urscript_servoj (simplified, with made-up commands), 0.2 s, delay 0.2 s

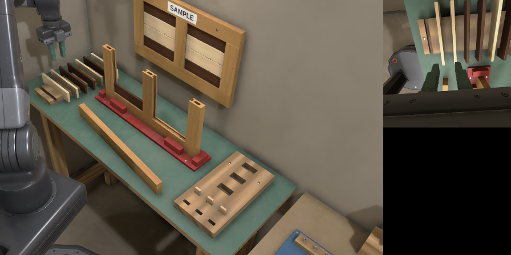R joints -34 41 74 0 65 -37, 553 252 184, 0 -1 -100, 94 -33 0, 28. Torso joints 471. Base. Camera -413 -644 973, 70 25 -66, 40 -91 8
servoj([-0.5917, 0.7189, 1.2959, -0.0033, 1.1311, -0.6429])
rq_move(190)
set_torso([0.471])
set_base([0.000, 0.000, 0.0000])

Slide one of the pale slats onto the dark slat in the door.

servoj([-0.6469, 0.8593, 1.3150, 0.0009, 0.9677, -0.5899])
